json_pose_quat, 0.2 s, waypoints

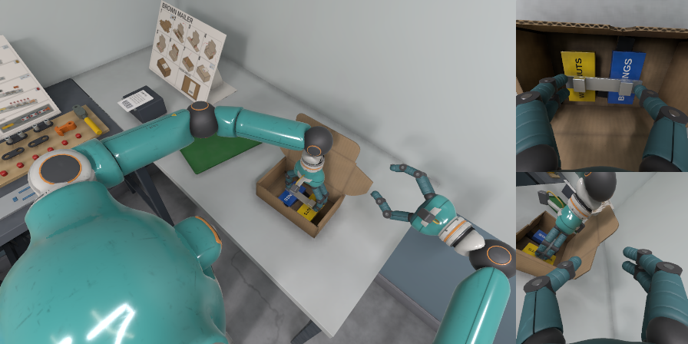R 561 -212 234, 20 97 -15, 62 -1 78, 60, tips 0 -39 146, 12 38 147, -12 38 147. L 502 -37 54, 0 -1 -100, -6 100 -1, 96, tips 0 56 146, 12 -57 147, -12 -57 147. Base. Camera 74 -247 759, 44 42 -80, 71 -71 2
{"right": {"position": [0.561, -0.212, 0.234], "rotation": [0.145, -0.318, -0.688, -0.636], "gripper": 0.060, "thumb": [0.000, -0.039, 0.146], "index": [0.012, 0.038, 0.147], "middle": [-0.012, 0.038, 0.147]}, "left": {"position": [0.502, -0.037, 0.054], "rotation": [0.002, -0.029, 1.000, -0.004], "gripper": 0.096, "thumb": [0.000, 0.056, 0.146], "index": [0.012, -0.057, 0.147], "middle": [-0.012, -0.057, 0.147]}, "base": [0.000, 0.000, 0.000]}

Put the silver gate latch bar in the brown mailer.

{"right": {"gripper": 0.061}, "left": {"position": [0.502, -0.036, 0.074], "gripper": 0.103, "thumb": [0.000, 0.060, 0.146], "index": [0.012, -0.059, 0.147], "middle": [-0.012, -0.059, 0.147]}}
